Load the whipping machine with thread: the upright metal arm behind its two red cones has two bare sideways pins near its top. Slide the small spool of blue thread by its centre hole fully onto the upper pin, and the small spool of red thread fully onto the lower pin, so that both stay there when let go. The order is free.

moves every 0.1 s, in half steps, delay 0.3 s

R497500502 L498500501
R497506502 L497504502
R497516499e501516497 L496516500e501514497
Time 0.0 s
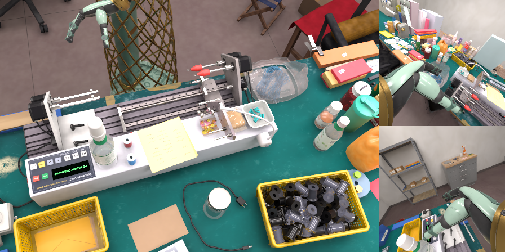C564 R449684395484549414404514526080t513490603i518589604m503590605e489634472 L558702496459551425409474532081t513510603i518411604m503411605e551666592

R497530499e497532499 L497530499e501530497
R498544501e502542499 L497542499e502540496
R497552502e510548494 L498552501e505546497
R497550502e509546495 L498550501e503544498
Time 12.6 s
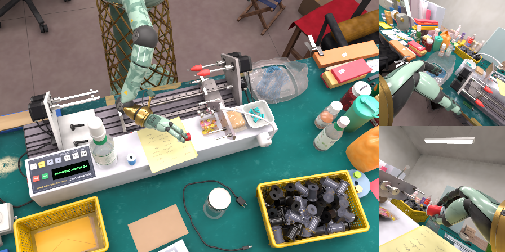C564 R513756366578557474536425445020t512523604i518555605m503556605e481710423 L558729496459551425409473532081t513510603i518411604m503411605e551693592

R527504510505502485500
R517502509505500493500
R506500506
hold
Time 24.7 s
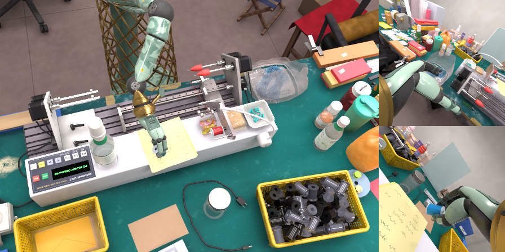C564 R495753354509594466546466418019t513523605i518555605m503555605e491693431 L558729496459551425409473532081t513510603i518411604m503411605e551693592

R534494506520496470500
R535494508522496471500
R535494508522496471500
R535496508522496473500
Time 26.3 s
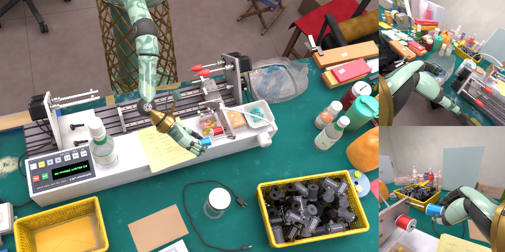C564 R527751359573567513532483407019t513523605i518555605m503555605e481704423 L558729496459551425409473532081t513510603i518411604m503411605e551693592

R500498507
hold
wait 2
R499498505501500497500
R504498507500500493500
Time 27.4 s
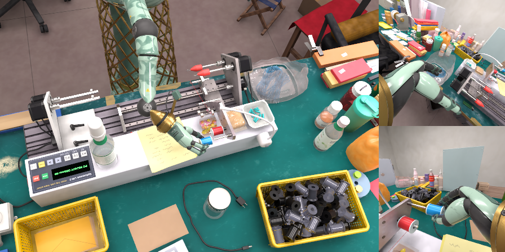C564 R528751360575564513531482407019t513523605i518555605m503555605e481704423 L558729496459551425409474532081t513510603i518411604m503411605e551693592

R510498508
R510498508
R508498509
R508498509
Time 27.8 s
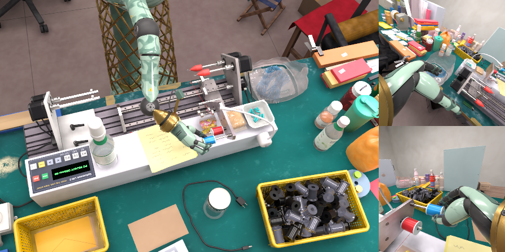C564 R530751360575564513531483407019t513523605i518555605m503555605e482704424 L558729496459551425409473532081t513510603i518411604m503411605e551693592

R510498508
R510498508
R510498508
R510498508
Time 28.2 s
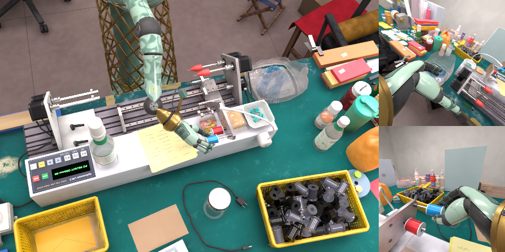C564 R532751361575564513531482407019t513523605i518555605m503555605e484703424 L558729496459551425409474532081t513510603i518411604m503411605e551693592

R508498509
R508498509
R510498508
R510498508
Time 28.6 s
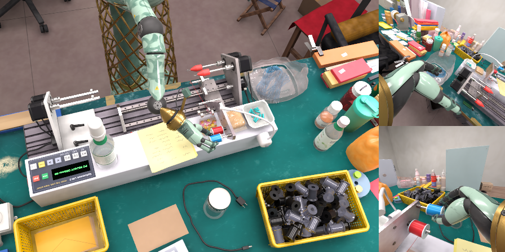C564 R535751362575564513531482407019t513523605i518555605m503555605e485703425 L558729496459551425409473532081t513510603i518411604m503411605e551693592

R510498508
R510498508
R508498509
R508498509
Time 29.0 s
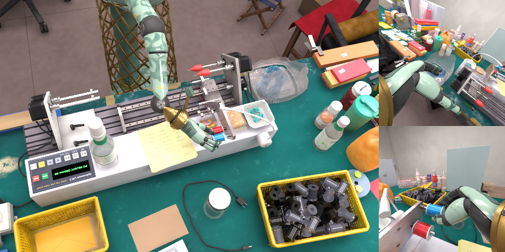C564 R537751363575564513531482407019t513523605i518555605m503555605e486703425 L558729496459551425409474532081t513510603i518411604m503411605e551693592

R510498508
hold
R503498505
hold
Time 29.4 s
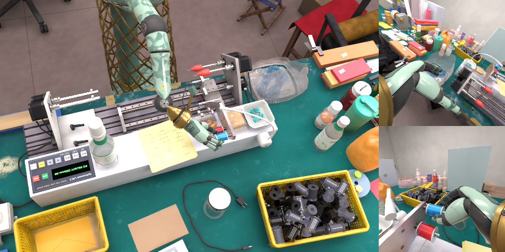C564 R540751364575564513531482407019t513523605i518555605m503555605e487703426 L558729496459551425409474532081t513510603i518411604m503411605e551693592

hold
R501500506
hold
R500498504
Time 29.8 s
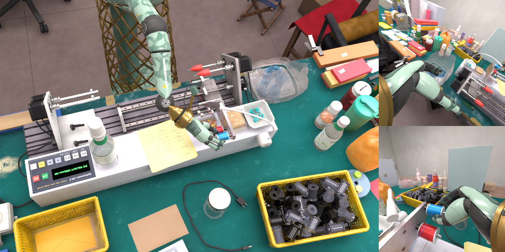C564 R540751364575564513531483407019t512523605i518555605m503555605e488703426 L558729496459551425409474532081t513510603i518411604m503411605e551693592

hold
hold
Rt503517494m501497499
hold
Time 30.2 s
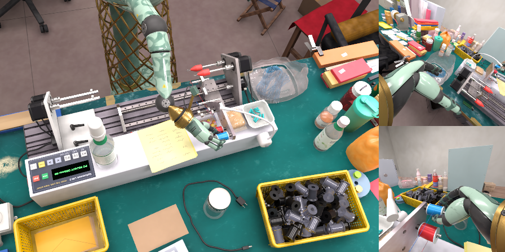C564 R540751364575564513531483407019t512523605i518555605m503555605e488703426 L558729496459551425409473532081t513510603i518411604m503411605e551693592

Rt502510498i499493499m500498500
R501498506t500501500i500499500m499499500
Rt500498500i500501500m499501500
Rt500498500i500503500m500502500
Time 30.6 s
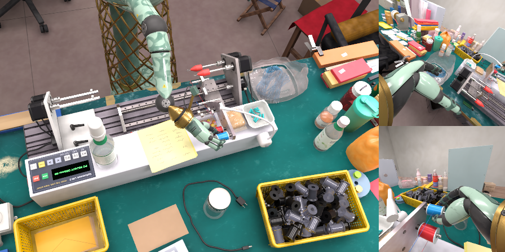C564 R540751364575564513531483407019t512523604i518555605m504556605e488703426 L558729496459551425409474532081t513510603i518411604m503411605e551693592

Rt501497500i500504500m500504500
Rt500497500m500504500
hold
R495498503t500498500m500501500
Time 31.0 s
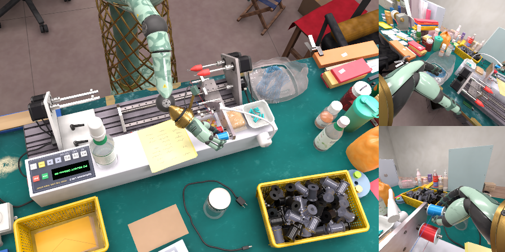C564 R541751364575564513531482407023t512521605i518557606m503557605e488703426 L558730496459551425409473532081t513510603i518411604m503411605e551693592

hold
Rt501500500
R499500505
R498500508
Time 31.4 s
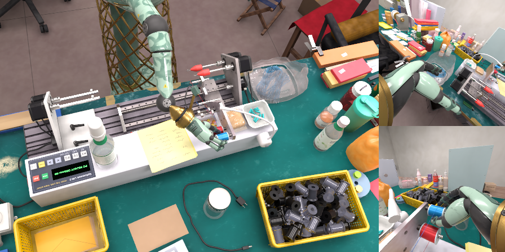C564 R541751364575564513531482407029t512518605i518560606m503560605e488703426 L558729496459551425409474532081t513510603i518411604m503411605e551693592

R492500507
R484498500
R472496496
R459492494
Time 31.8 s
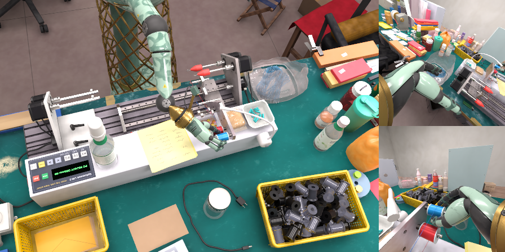C564 R541751364575564513531482407029t513518605i518560606m503560605e488703426 L558729496459551425409473532081t513510603i518411604m503411605e551693592

R449480495
R446458504
R452444509
R461440513
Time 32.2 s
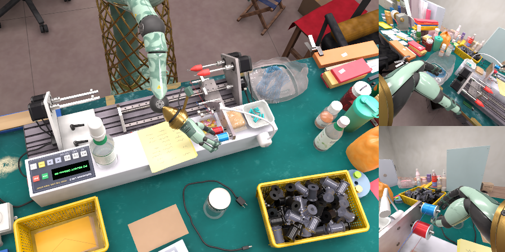C564 R535750363575564513531482407029t513518605i518560606m503560605e485702425 L558729496459551425409473532081t513510603i518411604m503411605e551693592

R471446514
R480458514
R487474510
R494488506
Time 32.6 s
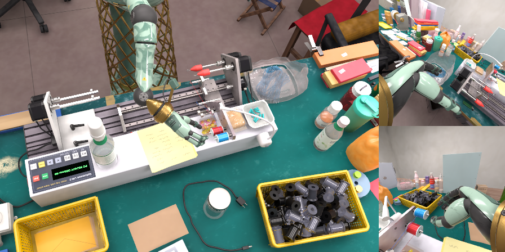C564 R524740363576564513531482407029t513518605i518560606m503560605e480692426 L558729496459551425409474532081t513510603i518411604m503411605e551693592

R498496504500500500500
hold
hold
hold
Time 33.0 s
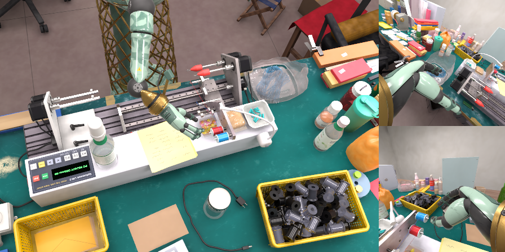C564 R522733365575564513531482407029t513518605i518560606m503560605e479687428 L558729496459551425409473532081t513510603i518411604m503411605e551693592

hold
hold
hold
hold
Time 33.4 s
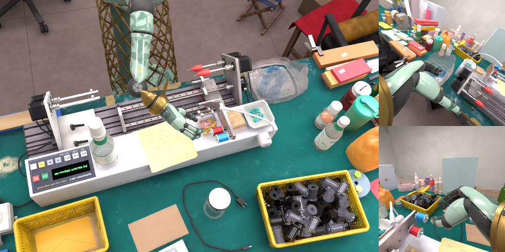C564 R521733365575564513531483407029t513518605i518560606m503560605e479686428 L558729496459551425409473532081t513510603i518411604m503411605e551693592

hold
hold
hold
hold
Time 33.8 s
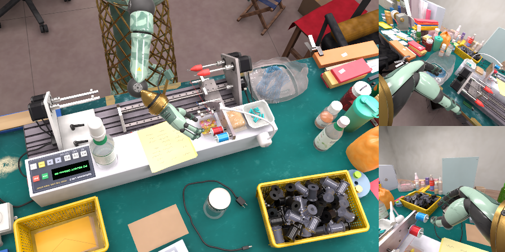C564 R521733365575564513531483407029t513518605i518560606m503560605e479686428 L558729496459551425409474532081t513510603i518411604m503411605e551693592

done
